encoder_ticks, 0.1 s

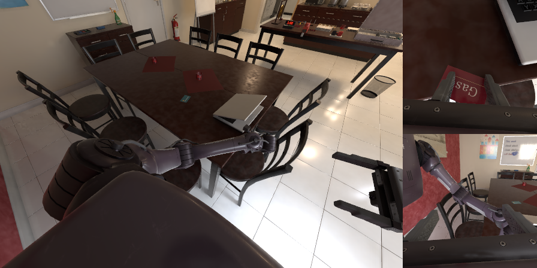R joints 37 67 -31 110 -52 61 -137, 404 -123 337, -23 97 -7, 97 23 10, 110. L joints 37 12 -46 71 -20 -106 -53, 572 177 16, 17 63 -76, 97 -25 0, 50. Torso joints 691. Camera 113 47 637, 49 41 -77, 64 -77 0
2465,2810,1691,3304,1453,2745,492,110,2463,2180,1519,2855,1826,842,1448,50,691

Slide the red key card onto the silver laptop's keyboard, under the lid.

2468,2808,1688,3302,1451,2746,490,110,2481,2154,1528,2798,1853,828,1470,50,690
